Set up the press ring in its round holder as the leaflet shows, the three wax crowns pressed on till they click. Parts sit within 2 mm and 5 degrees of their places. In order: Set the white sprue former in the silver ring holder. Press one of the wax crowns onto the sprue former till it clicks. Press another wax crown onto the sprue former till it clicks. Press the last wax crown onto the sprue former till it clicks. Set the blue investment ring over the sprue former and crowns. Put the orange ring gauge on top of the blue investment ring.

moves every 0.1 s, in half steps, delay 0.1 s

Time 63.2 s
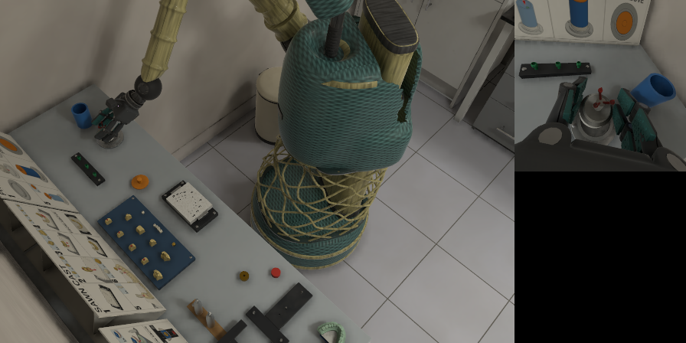C555 R383826514427563474466500594054e474698591

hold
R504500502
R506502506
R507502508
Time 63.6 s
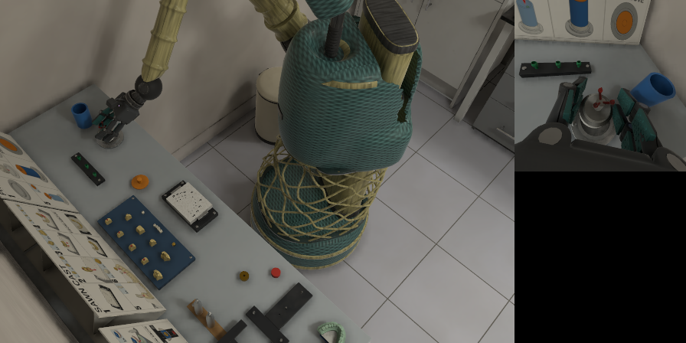C555 R383826514427563474466500594054e473698591

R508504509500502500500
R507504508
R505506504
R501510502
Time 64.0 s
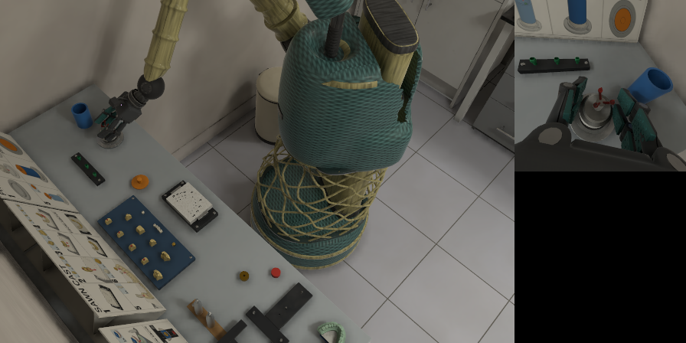C555 R385827516427563474467500594054e473698593

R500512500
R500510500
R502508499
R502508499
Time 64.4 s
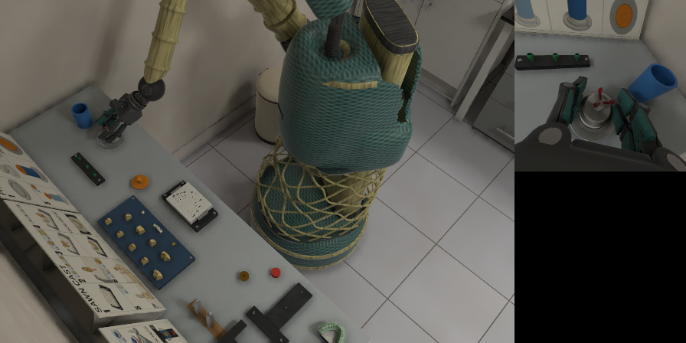C555 R385829516427563474467500594054e471699593

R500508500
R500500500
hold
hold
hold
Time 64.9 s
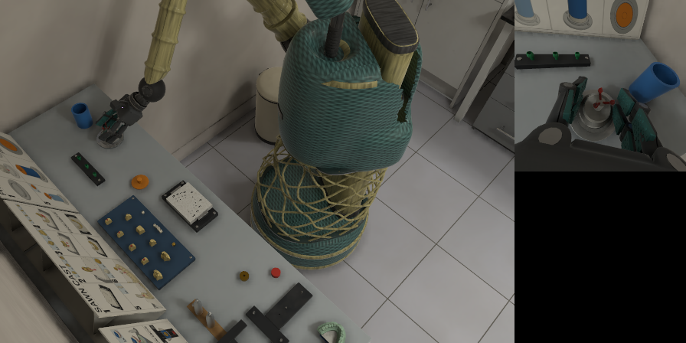C555 R385830516427563474467500594054e470700594

hold
hold
R500500500500500500517
hold
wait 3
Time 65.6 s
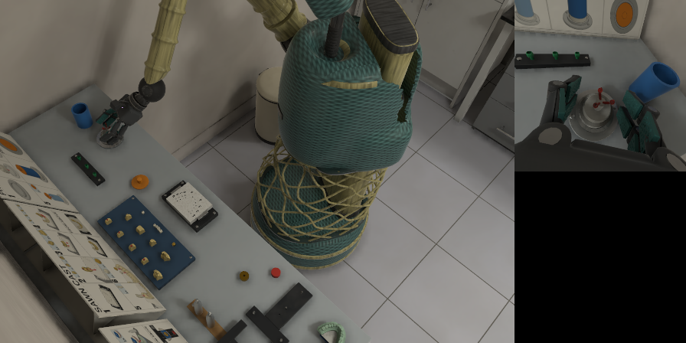C555 R385830516427563474467500594072e470700594

R500488500
R500474500500500500497
R499454494
R492438486500500500491
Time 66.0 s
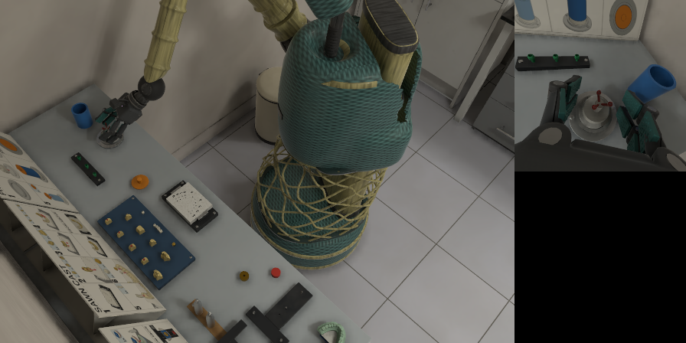C555 R385827516427563474467500594068e472698594

R481442472e550470454
R472460456499502503487e536486435
R461484442e510508427
R453508433499504503487e487526424
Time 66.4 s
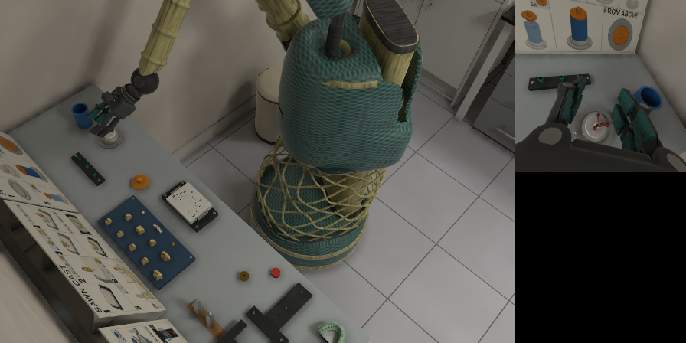C555 R381816510426562474468500595048e482693585

R453520433499504503500
R459526438499502503497
R471524455
R482522474499500503500
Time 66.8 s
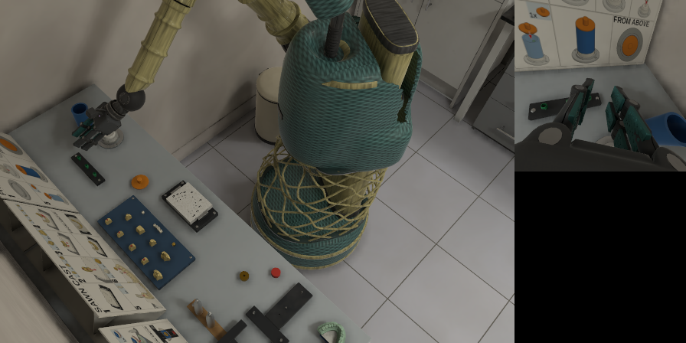C555 R371819496425561476470500595032e478700569

R491514489
hold
R500500500
hold
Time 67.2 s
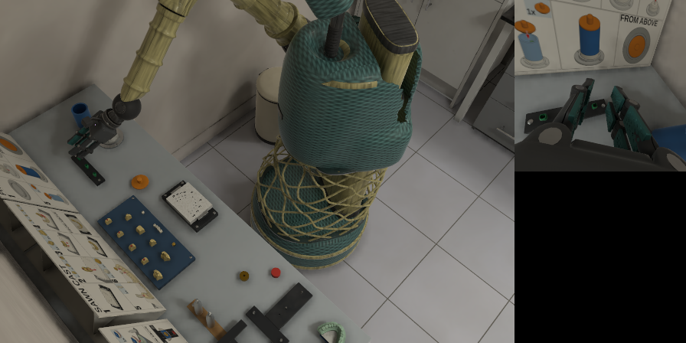C555 R368822492424560476470500595032e474703566

R500500500500502500493
R495508496
R489516493500500500493
R484522493
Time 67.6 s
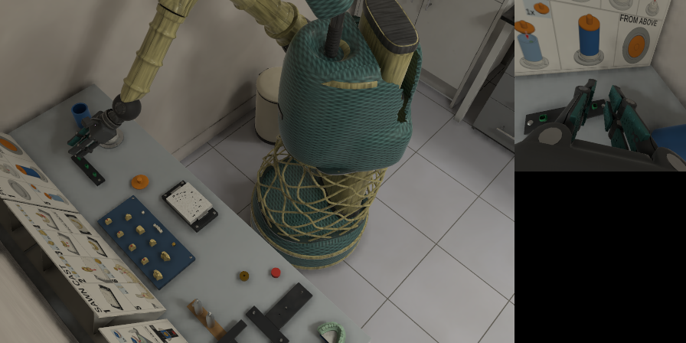C555 R368823492424560476470500596025e474704565

R488522496
R495520496e485514498
R499518498e487512498
R500512500e492506502
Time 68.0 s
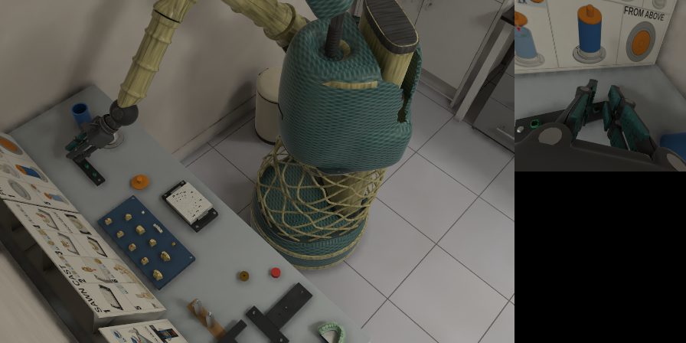C555 R365827491424560476470500595022e470708565

Re497502502
hold
hold
R500500500500500500485
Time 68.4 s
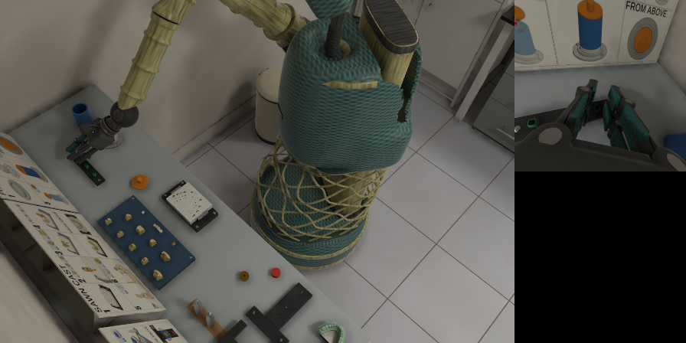C555 R365829491424560476470500595022e469709565

hold
hold
hold
hold
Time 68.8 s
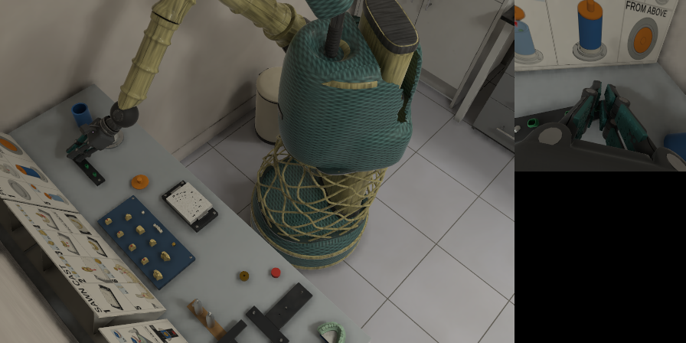C555 R365829491424560476470500595009e469709565

R500500500500500500497
R500500500500500500497
R500498500500500500497
R500498500500500500497
hold
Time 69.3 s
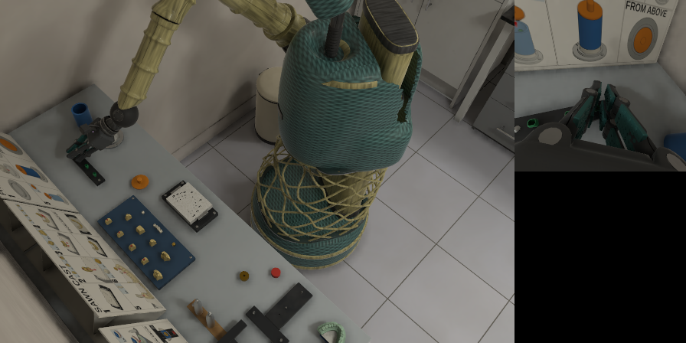C555 R365829491424560476470500595009e469709565

R502490499
R503474501
R510462513
R521456527
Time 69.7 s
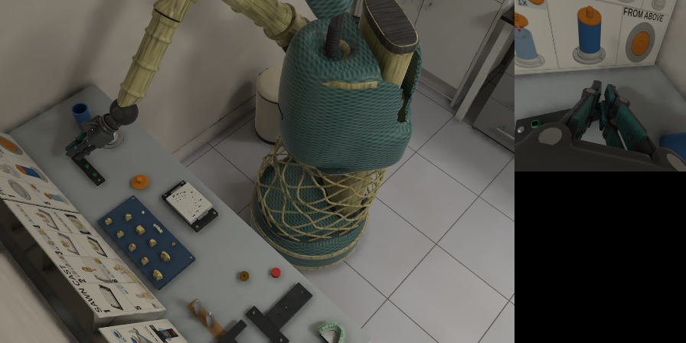C555 R365827491424560476470500595009e470707565

R533456543e538456536
R542458554e540454548
R545462559e538458559
R545466559e538460559
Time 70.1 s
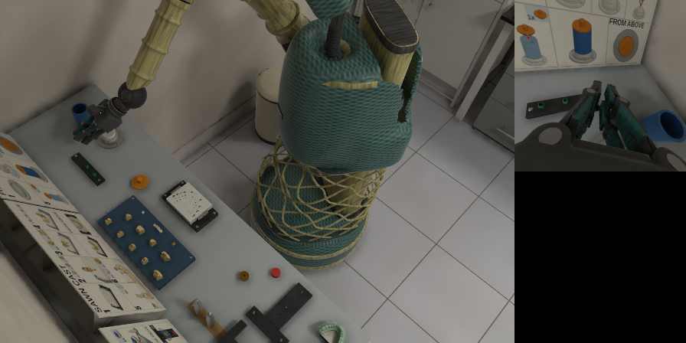C555 R373816501424560476470500595009e478698573

R536474548e530468547
R527482533e523480531
R513492518e515490514
R504498507e507496503
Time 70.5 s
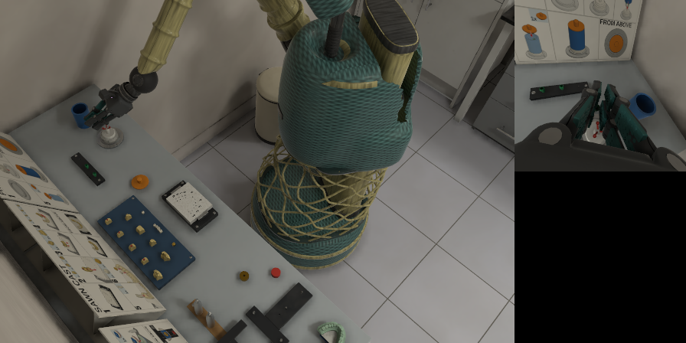C555 R380811511424560476470500595009e484691585

Re502498496
hold
hold
R504500502
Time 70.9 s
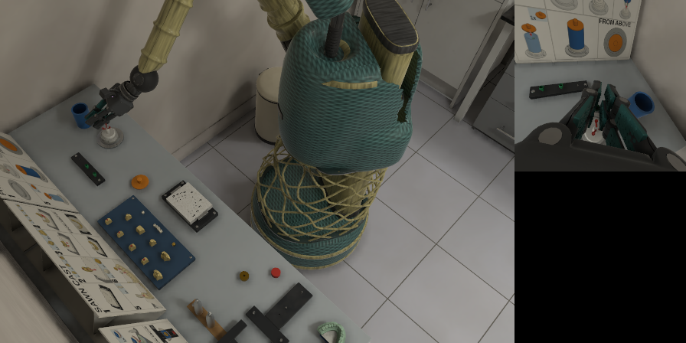C555 R380811511424560476470500595009e485691585

R506502506
R507502508
R507502508
R507502508
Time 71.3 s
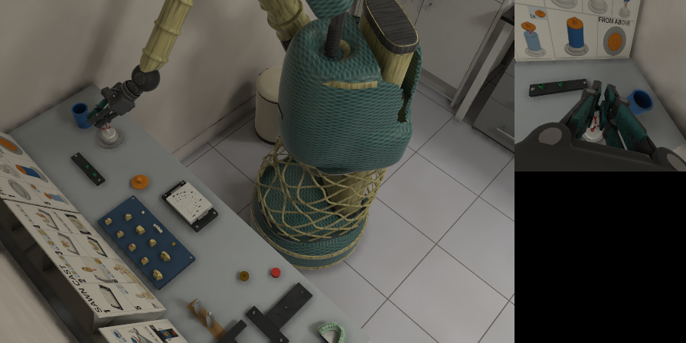C555 R382811512424560476470500595009e485691586

R506504506
R505508504
R504510502
R504510502
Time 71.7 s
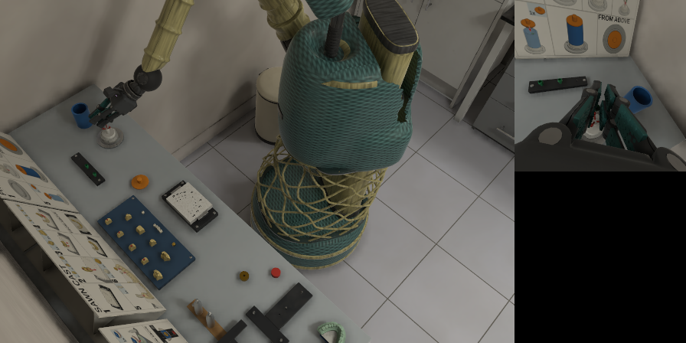C555 R383813514424560476470500595009e484691588

R501510502
R500512500
R500510500
R500508500
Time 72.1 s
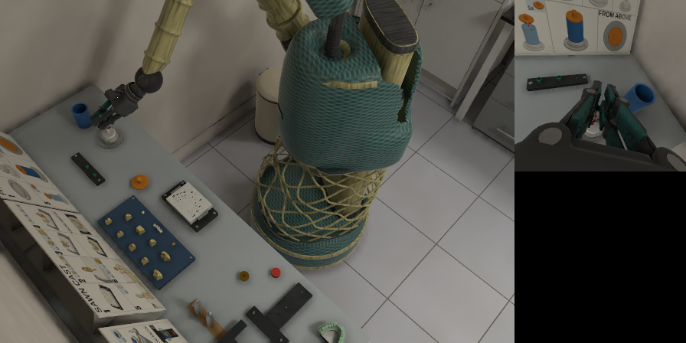C555 R383815514424561476470500595009e482692589

R500506500
R500508500
R500512500
R500512500
